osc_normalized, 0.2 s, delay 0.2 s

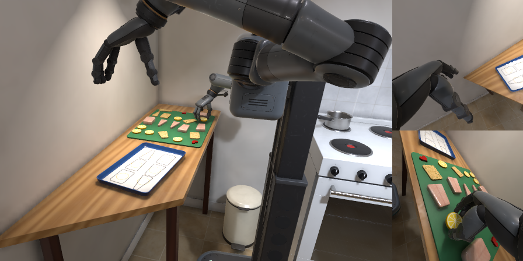R 281 -542 46, -1 0 -100, 82 57 -1, 43, tips 16 15 124, 26 75 125, 6 74 124, -13 41 61. L 361 364 465, -1 0 -100, -100 0 1, 96, tips 17 13 122, 29 -106 123, 6 -107 125, -18 -107 121. Base. Camera 127 940 603, 12 -91 -40, -99 -15 5

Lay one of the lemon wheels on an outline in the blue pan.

[0.000, 0.000, 0.000, 0.000, 0.000, 0.000, 0.43, 0.000, 0.000, 0.000, 0.000, 0.000, 0.000, 0.000, 0.000, 0.000, 0.000, 0.000, 0.000, 0.000, 0.000, 0.000, 0.000, 0.000, 0.000, -1.00, 0.000, 0.000, 0.000, 0.000, 0.000, 0.000, 0.000, 0.000, 0.000, 0.000, 0.000, 0.000, 0.000, 0.000, 0.000]
